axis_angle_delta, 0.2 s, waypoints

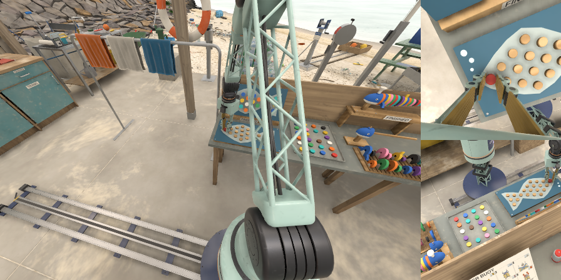R 711 -302 40, 0 0 -100, -95 -32 0, 29. Base. Camera 51 173 772, 60 -32 -73, -46 -89 0

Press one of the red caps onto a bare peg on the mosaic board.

position: 0.0 0.0 0.2; rotation: 0.79 -0.60 0.06 0.3; gripper: 3.5
base: 0.0 0.0 0.0
